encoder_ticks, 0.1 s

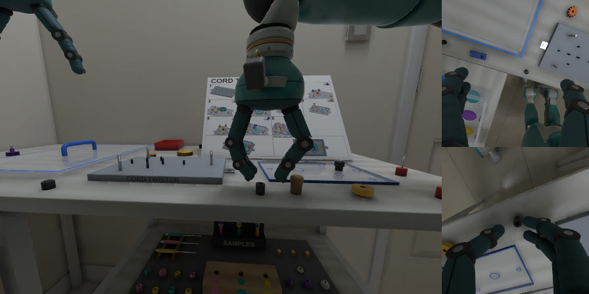R joints 123 69 -78 132 100 -85 34, 388 -124 39, 1 0 -100, 55 83 0, 26, tips 0 -24 146, 12 19 147, -12 19 147. L joints 150 77 -96 89 -64 99 -47, 536 258 212, 0 0 -100, 0 -100 0, 126, tips 0 75 145, 12 -74 147, -12 -74 147. Torso joints 309. Base. Head -11 9. Camera 178 -18 109, 97 -19 -16, -19 -98 0
3453,2831,1160,3547,3186,1084,2433,26,0,-24,146,12,19,147,-12,19,147,3754,2927,957,3064,1319,3179,1512,126,0,75,145,12,-74,147,-12,-74,147,309,0,0,2048,1922,2152

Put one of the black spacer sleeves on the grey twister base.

3453,2831,1160,3546,3186,1084,2432,22,0,-21,146,12,18,147,-12,18,147,3754,2927,957,3064,1319,3179,1512,126,0,75,145,12,-74,147,-12,-74,147,309,0,0,2048,1922,2152
